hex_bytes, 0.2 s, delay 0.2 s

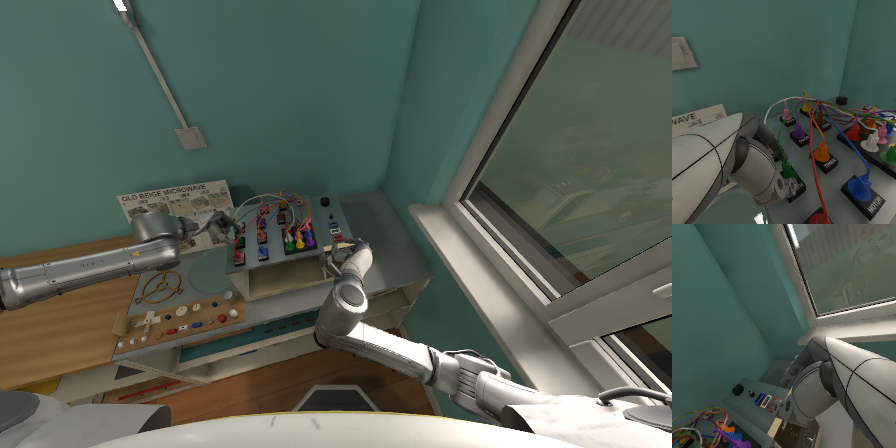R 17 521 379, -43 50 75, 86 0 50, 11, tips 15 31 134, 16 70 136, 7 47 80, -11 44 71. L -336 595 467, 50 87 2, 0 3 -100, 15, tips 15 -29 134, 16 -73 136, 7 -47 80, -11 -44 71. Base. Head 0 49. Camera 1636, 0 75 66, 100 0 0

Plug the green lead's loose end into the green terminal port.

800800800800800800E4F80080080080080080080080080080080080082E8047AA800800800DC5800800800800800800800800800800800800800800800800800
